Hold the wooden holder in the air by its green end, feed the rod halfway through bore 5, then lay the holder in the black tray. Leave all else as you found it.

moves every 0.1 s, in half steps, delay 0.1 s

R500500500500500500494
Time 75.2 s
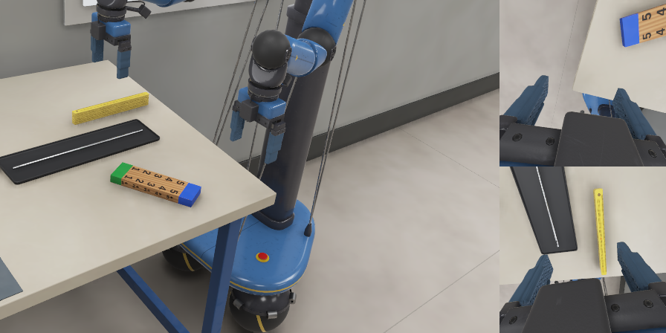C533 R438670594500600500428500570094e478630661 L528671524500600500428500570094e562635592

R502500498 L496500501500498500500
R502500491498500502488 L492500502500492500500
R503500481495502505500 L484498503502484498500
R503502471491502508494 L474498505504476497500
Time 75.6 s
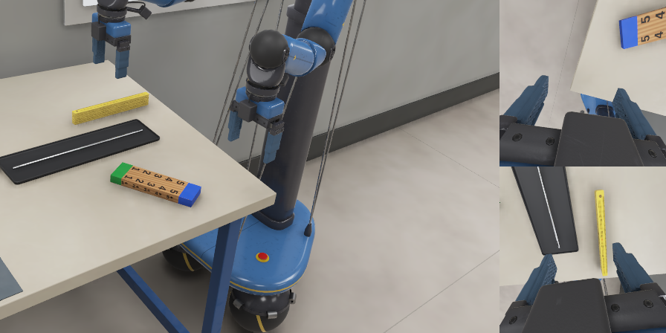C533 R439670591497600497429500570076e478630661 L525671524501600501422500563094e561635592

R504504458490504510500 L464498505504470497500
R506506446488504512494 L460500506504466497497
R509510439487504515500 L459500508504464499500
R509514439485504515494 L459498508504464499496
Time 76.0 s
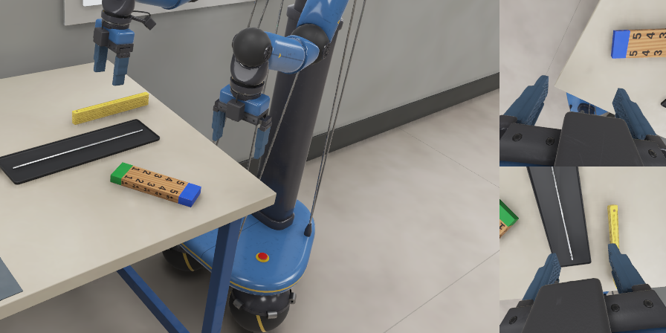C533 R440672581489599490431499572070e481629658 L517671525502600504410500544091e556633589

R506518448488504512500 L461498509504462499500
R505518460491502508494 L462498513504464499500
R503516473493502505500 L462500513504464499500
R501512485494502503494 L460498512504464499500
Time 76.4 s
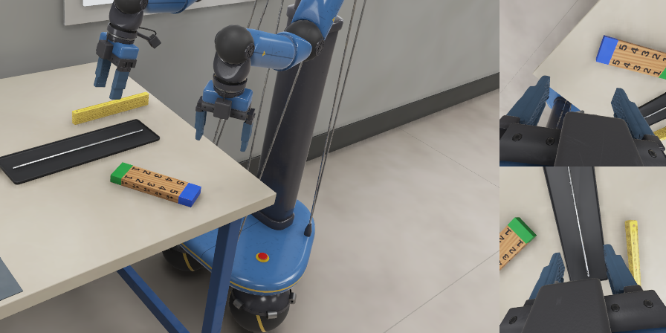C533 R441676572482597484433500574058e482627655 L509671528502600508401500516090e552630588

R501506494 L459498510504464501497
R502502500500500500494 L459500510506464501500
L461498508506462501500
R500498500500500502494 L459498508504462501500
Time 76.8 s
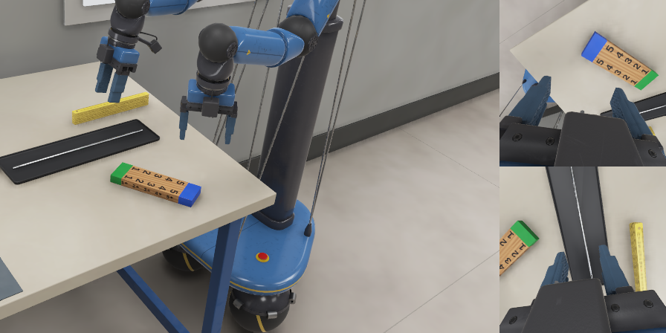C533 R441677571481597483433500574046e483627655 L499671530499599512401500487087e547627586

L459498508504464501500
R500500500500500500496 L459498508504464501500
L459500510504464501500
L457500508503464504500
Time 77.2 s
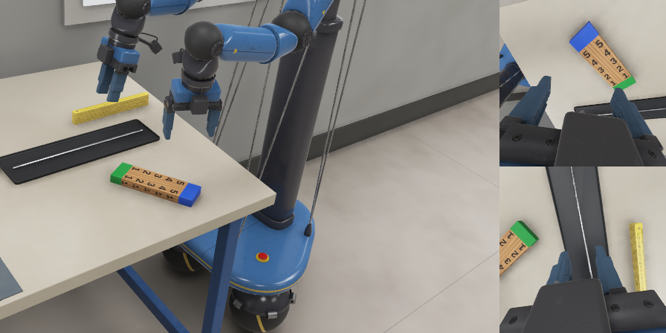C533 R441677571481597483433500574036e483627654 L490671532495599514408501460087e543624585

L457500508503464504500
L455502509505464503500
L455502509505464503500
L455504509503464504500
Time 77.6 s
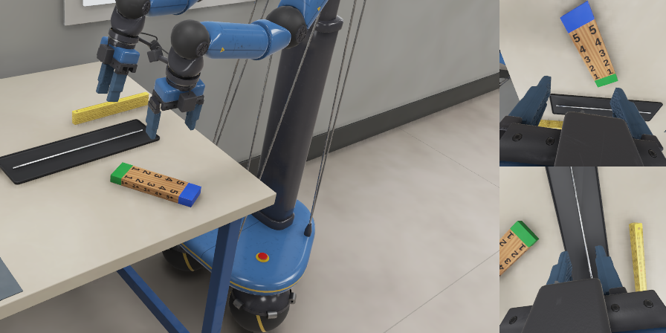C533 R441677571481597483433500574036e483627654 L480672533489598515423501436087e540622584

L453506509503462504500
L452506507503462504500
L452508507501464506500
L451510507501464506500
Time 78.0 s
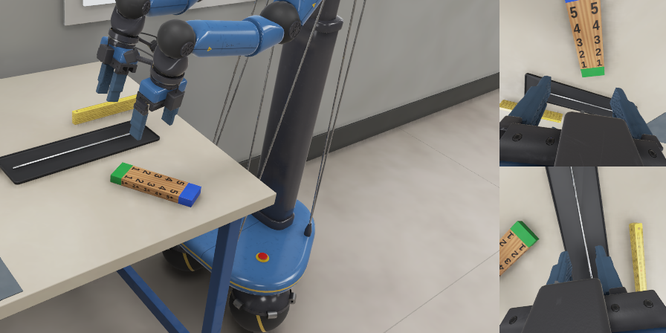C533 R441677571481597483433500574036e483627654 L468674535481597512447500415087e536620585

L452512507501466504500
L454512507501468504500
L463512507501474504500
L474508505501484504500
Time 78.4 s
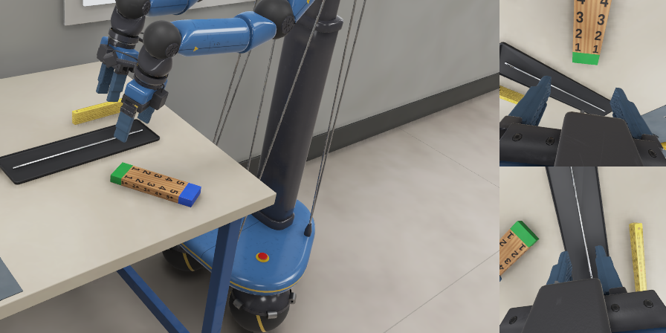C533 R441677571481597483433500574036e483627654 L459676537477597508466500406087e532618586

L486504503500492502500
hold
hold
hold
hold
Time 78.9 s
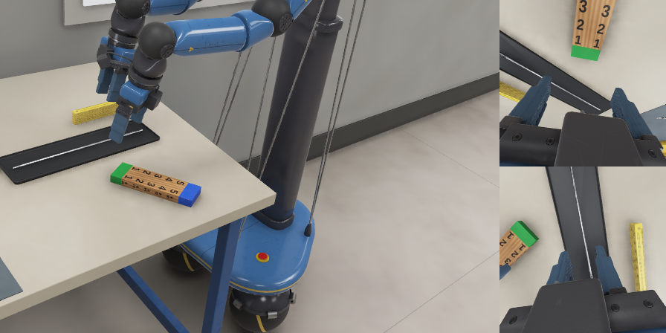C533 R441677571481597483433500574036e483627654 L458677537476597508470500405087e531617586

L500500500
R500510500e500512502 L500510500e500510500
R500526500e500528502 L500524500e500528500
R500540500e500540502 L500540500e500540500
R500548500e500544502 L500550500e500542500
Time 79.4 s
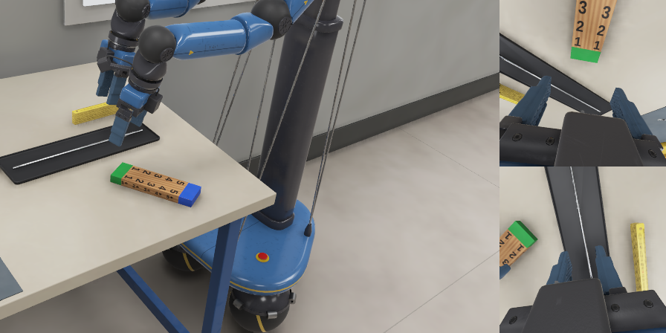C533 R441681571481597483433500574036e483633654 L458681537475597508470500405087e531623586

R500552500e500544502 L500552500e500542500
R500546500e500542502 L500546500e500542500
R500540502e500542502 L500538500e500542500
R500536502e500542502 L500534502e500542500
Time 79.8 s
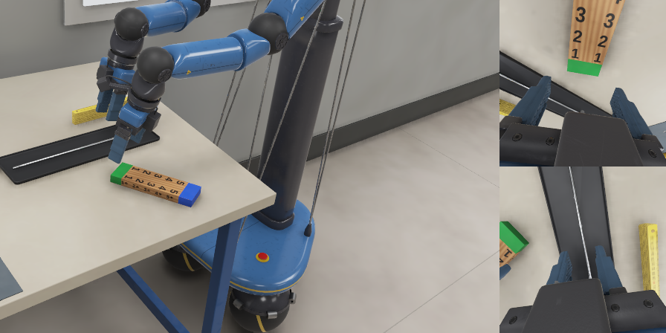C533 R441692571481597483433500574036e483642655 L458692537476597508470500405087e531632586

R500528502e500542500 L500526502e502542500
L500512500
hold
hold
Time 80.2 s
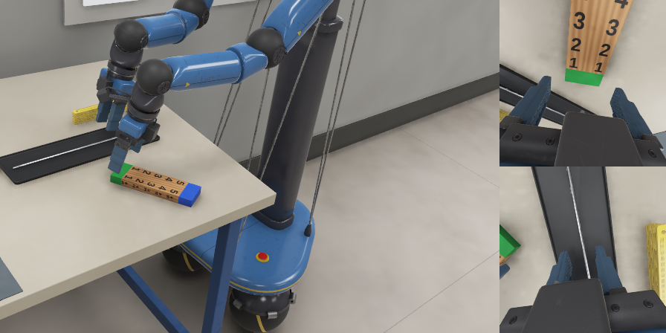C533 R441696571481597483433500574036e483647654 L457697537475597508470500405087e531637586

L502502502
hold
R500502500500500500485 L500502500500500500489
R500508498 L500506500
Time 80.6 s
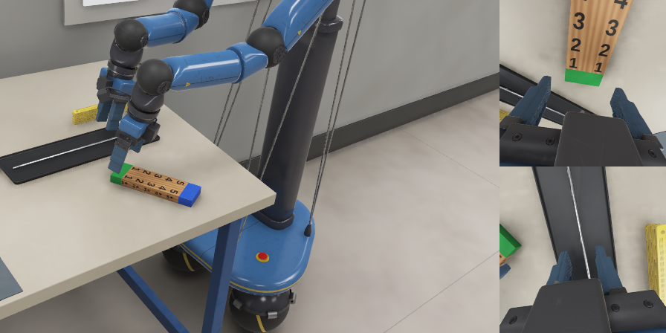C533 R441696571481597483433500574036e483647655 L458697537475597508470500405087e531637586

R498516498 L498514500
R496528499 L496528503
R495540497 L494536503
R495536497 L494534503
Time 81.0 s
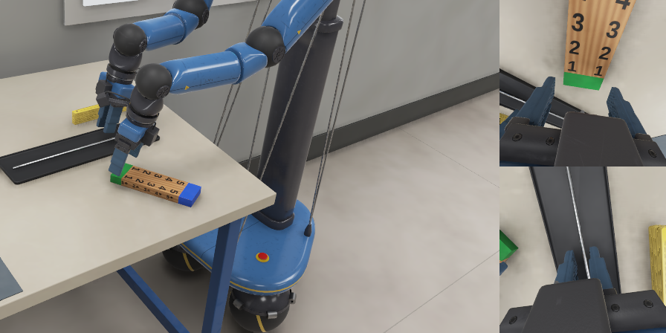C533 R440702570481597483433500574021e482647654 L457702537476597508470500405076e531636585

R498526498 L496526501
R498520500 L498518500
R500514500 L498512500
R500506500
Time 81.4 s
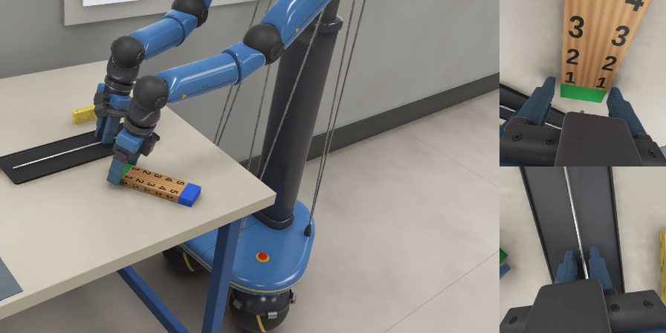C533 R440707570481597483433500574021e482646654 L456707537476597508469500405076e529635585

hold
hold
hold
R500504500
hold
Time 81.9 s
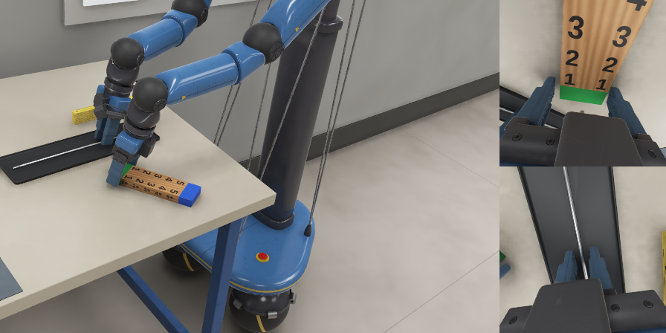C533 R440708570481597483433500574021e482646653 L456707537475597508469500405076e529635585

R500506500
hold
hold
R500502500 L500502500500500500460
R500500500500500500479 L500502500500500500460
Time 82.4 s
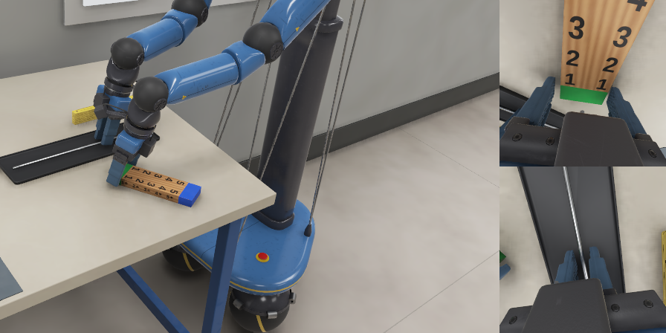C533 R440708570481597483433500574021e482646653 L456708538475597508470500405076e529635585

L500500500500500500460
L500498500500500500460
L500498500500500500490
L500498500500500500490
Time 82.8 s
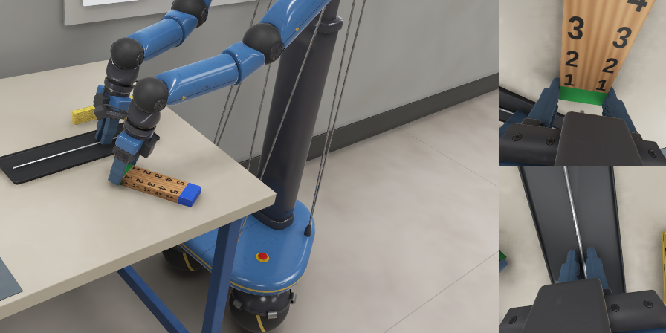C533 R440708570481597483433500574005e482646654 L456708537475597508469500405059e529635585

L500498500500500500490
hold
hold
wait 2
R500498500 L500486500
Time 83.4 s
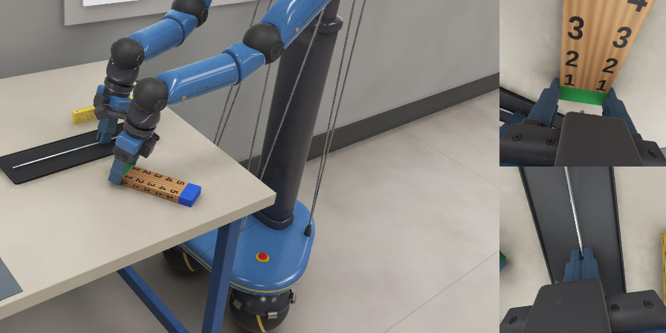C533 R440708570481597483433500574004e482646654 L456708537475597508470500405059e529635585

R500494500 L500470500
R502488500 L502458502500510500500
R502482502 L505452503500520500500
R500476502 L507460503500528498500
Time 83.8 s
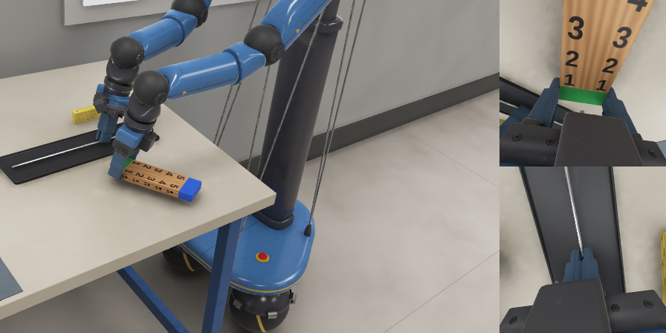C533 R440705570481597483433500574004e482646654 L456699538475596510463500407059e530636585

R500472502 L509474502500534498500
R498468502500498500500 L509482502500538500500
R499468504500496500500 L507486505500538500500
R498468509500492500500 L507488505502536498500
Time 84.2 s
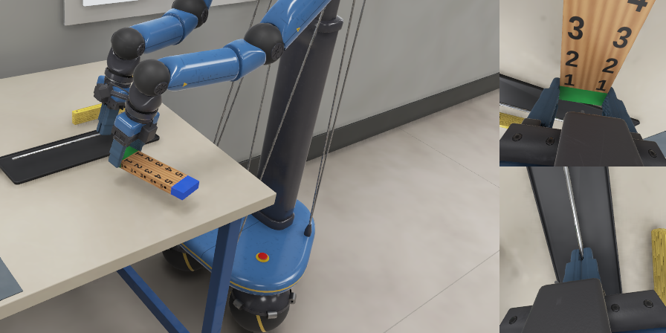C533 R440699570481597482432500573004e482647654 L458695538479596516438499421059e529633583

R497470515500488500500 L509488502500536498500
R496476519500486500500 L509490502500538498500
R496482521500484500500 L509492504500538498500
R494488522500484500500 L509490502498536500500
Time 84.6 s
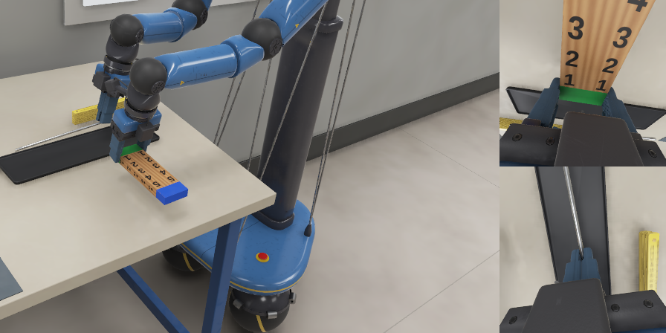C533 R439694573483597481425500567004e482649658 L460693539484597521420500440059e527629580

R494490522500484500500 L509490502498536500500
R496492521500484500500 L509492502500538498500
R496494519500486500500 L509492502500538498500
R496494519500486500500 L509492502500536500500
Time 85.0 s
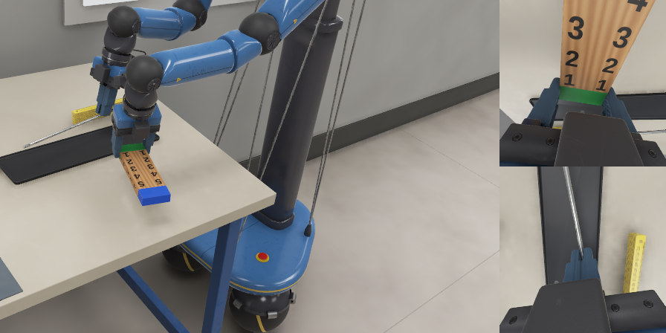C533 R438692578485597478418500557004e481651661 L462692539491597525406500465059e525625578

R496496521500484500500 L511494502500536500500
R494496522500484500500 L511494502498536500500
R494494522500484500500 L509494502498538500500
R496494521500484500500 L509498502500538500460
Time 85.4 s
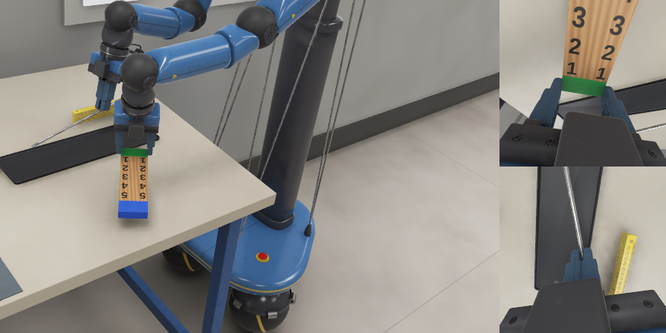C533 R436691583489597477411500545004e481653665 L464691540499597526400500497049e523622578

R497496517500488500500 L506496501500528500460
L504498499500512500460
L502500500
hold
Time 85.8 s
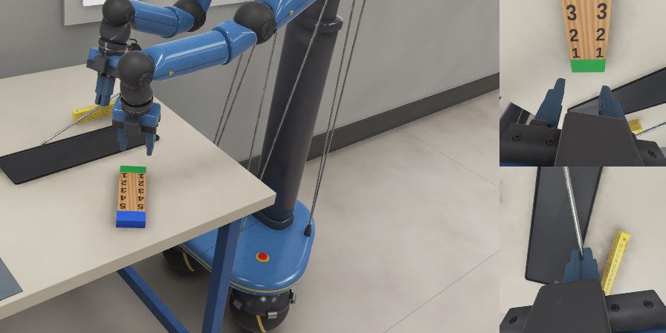C533 R436690585490597476408500540004e481654666 L465690540502597526401500510037e522620577

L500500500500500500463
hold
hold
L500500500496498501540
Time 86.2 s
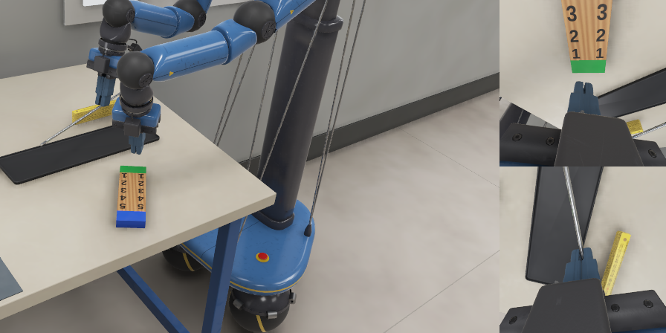C533 R436690585490597476408500540004e481654666 L465691540502597526401500510000e522620577

L500504500492496502540
L498508502484492501540
L496510503476490501540
L496514503471488499540
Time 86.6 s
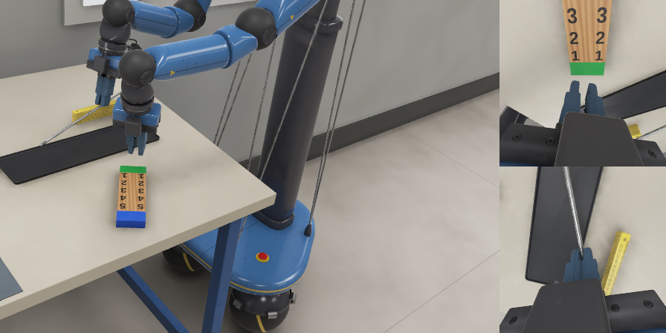C533 R436690585490597476408500540004e481654666 L464692539501599516400500506026e525629583

L494514501469486500540
L494514501467486500538
L496514501467486498500
L498512502469488498500
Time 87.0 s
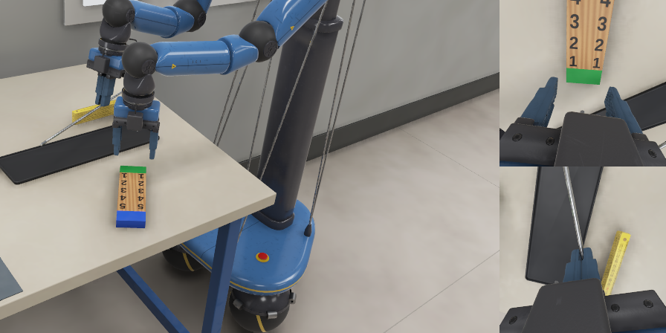C533 R436690585490597476408500540004e481654666 L463695540500600493400500495084e528638592

L498508500473490499500
L498506500482492499500
L498504502489494498500
L500502500
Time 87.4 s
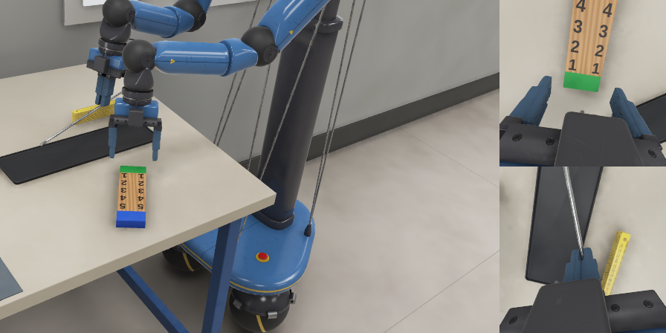C533 R436690585490597476408500540004e481654666 L462697540503597475401500487086e528642597

L500500500498500500500
hold
hold
L502514500500500500490
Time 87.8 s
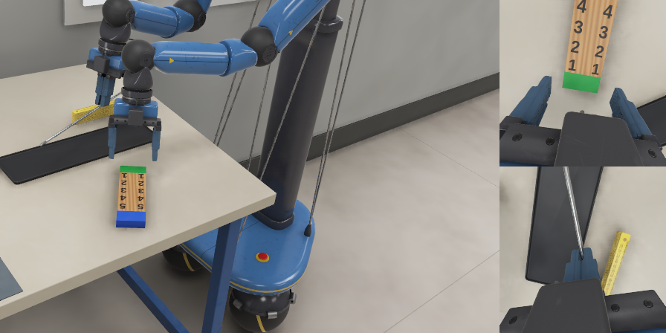C533 R436690585490597476408500540004e481654666 L462697540503597474401500487086e529642598

L501528496
L501536494
L499538494
L499532496
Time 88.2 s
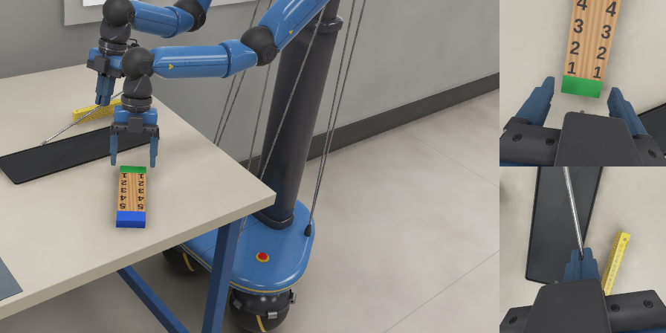C533 R436690585490597476408500540004e481654666 L463704539503597474401500487076e528641597

L502520498500500500500
L502508500
hold
hold
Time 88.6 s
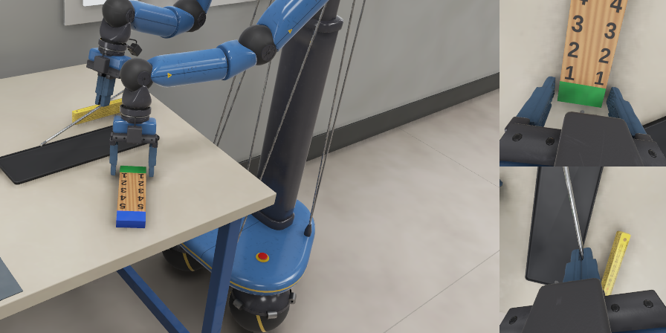C533 R436690585490597476408500540004e481654666 L463708539503597474401500487076e528641596

L500500502500500500460
L500500500500500500460
L500500500500500500460
hold
L500498502500500500460
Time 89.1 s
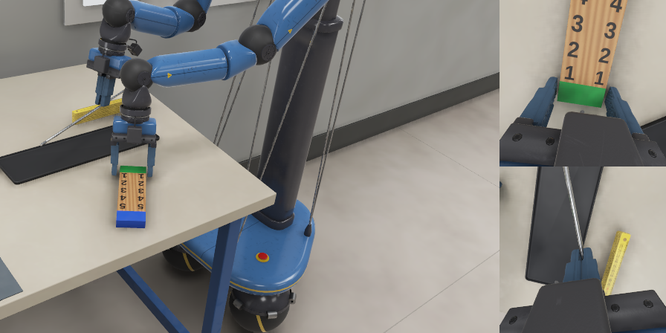C533 R436690585490597476408500540004e481654666 L463708539503597474401500487060e528641596

L500498500500500500460
L500498500500500500490
L502500500500500500490
L500498500500500500490
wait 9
R500498502 L502486502
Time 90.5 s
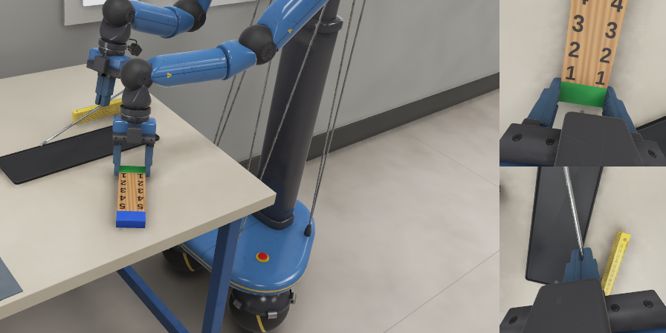C533 R436690585490597476408500540004e481654666 L462708539503597474401500487059e527640596

R499498504500498500500 L502472502
R499498506500496500500 L502456500500506500500
R499498506500496500500 L502446500498516500500
R500498508500494500500 L506454499498526500500
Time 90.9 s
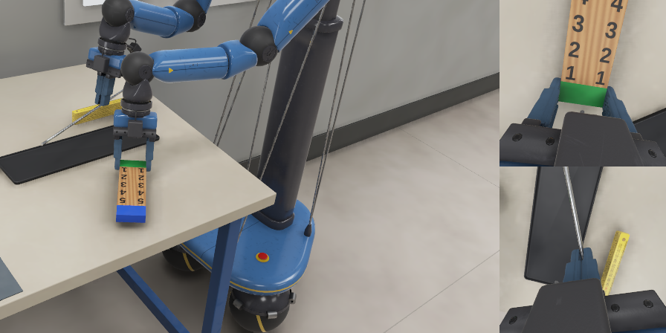C533 R436690586490597476408500538004e481654667 L463700539502597475400500491059e529642597

R500498510500492500500 L508470498500532498500
R498496511500492500500 L506480499500534498500
R496496513500490500500 L506482499498534500500
R495496515500488500500 L508486500498534500500
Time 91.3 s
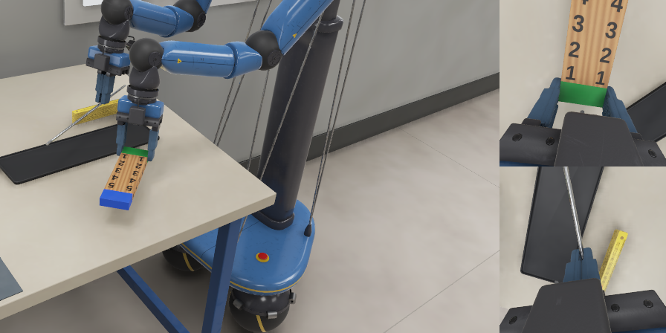C533 R435690588492597475405500532004e480655668 L464694538495597475402500519059e533645598

R497496517500488500500 L508488500500536500500
R497494519500486500500 L508488500500536500500
R496494519500486500500 L506488501500534500500
R496496519500486500500 L506490499498534500500
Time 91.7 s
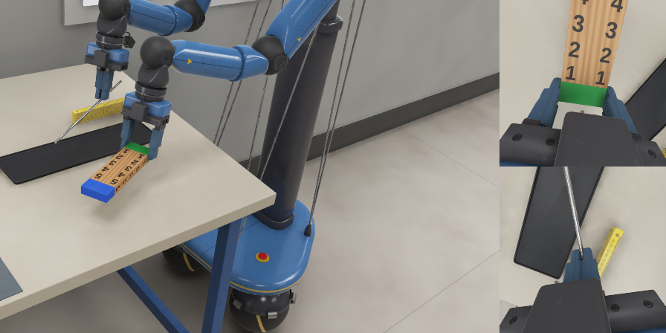C533 R434689592494597475403500523004e480655671 L466692538489597477409500543059e536648598

R496496519500486500500 L508492498498534500500
R496496519500486500500 L508492500498534500500
R495494517500486500500 L506492501498534500500
R497494517500486502500 L506492501500534500500
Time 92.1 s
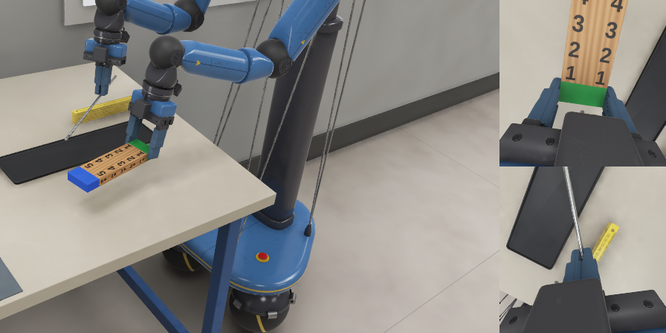C533 R433688596497597474401501512004e479656673 L467690538483597480424500565059e539649598

R496496519500486502500 L508492500500536500500
R496496519500486500500 L508494500498536500500
R497494517500488500500 L509494502498534500500
R497496515500488500500 L509494502500534500500
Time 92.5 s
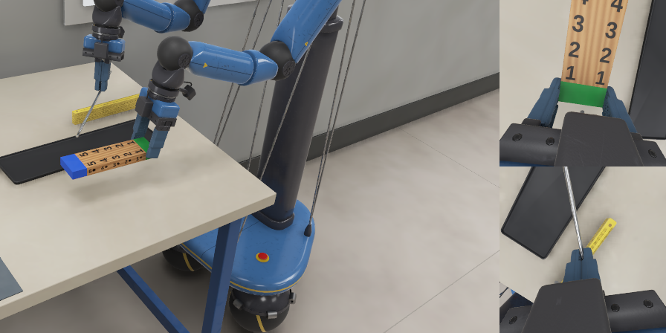C533 R432687600499597474400500501004e479657675 L469689538479597486445501584059e541650597

R497498515500490500500 L508492500500534502500
R498496513500492500500 L508492500500534502500
R498496511500492500500 L508492500500534500500
R498498509500494500500 L508492500500532500500
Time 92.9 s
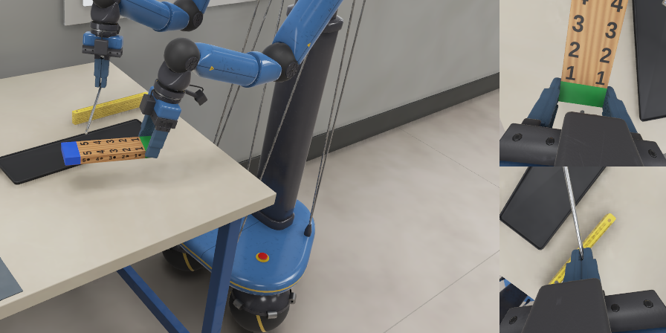C533 R432687603501597474400500494004e479657676 L471688539475597492470500595059e543650595

R499498506500496500500 L508494500498528502500
R501498504500496500500 L504496501498520502500
R501498504 L504498501500512500500
hold
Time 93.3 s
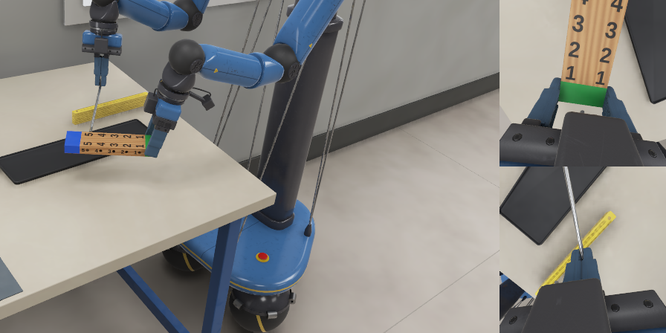C533 R431686604502597474401500490004e479657676 L472687539474597497489500599059e543649594

hold
hold
R501498496
R500498490
R500498488
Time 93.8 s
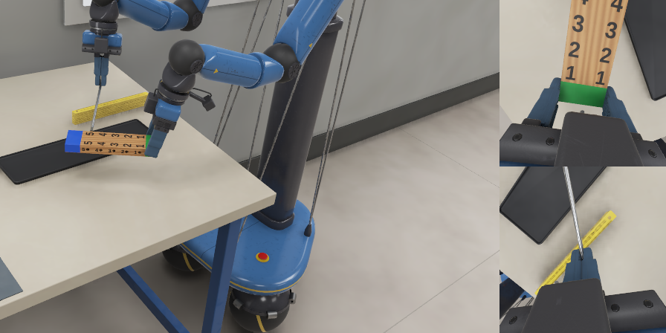C533 R431686603502597474400500490004e478657675 L472687539475597497490500599059e543649594

R502500489
R503500493
hold
R500498500 L500496502500502502500
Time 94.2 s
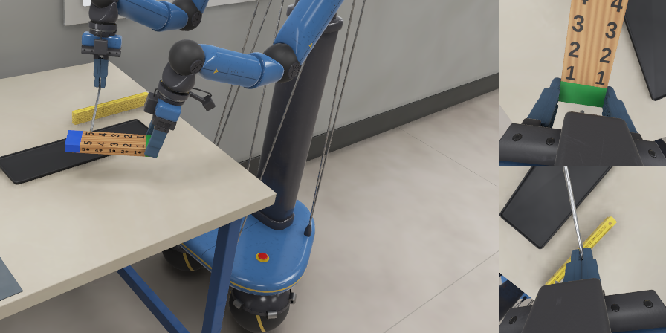C533 R431686601502597474400500490004e478656674 L472687539475597497490500599059e543649594

hold
L500498500
hold
hold
R500496500
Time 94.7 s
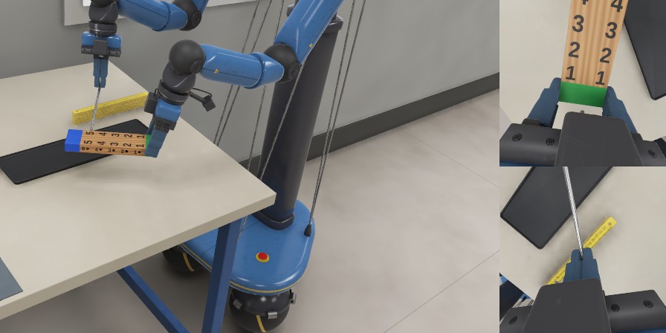C533 R431686601502597474400500490004e478656674 L472687539474597498490500600059e543649594

R502496498
R501498496
R503500493
R503498493
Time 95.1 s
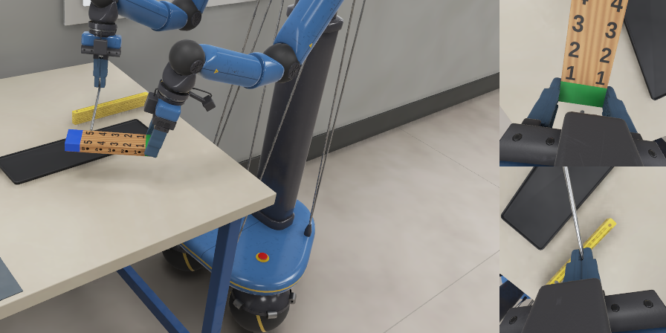C533 R432686600502597474400500490004e478656674 L472687539474597498490500600059e543649594

R500498492
R500500492
R501500496
hold
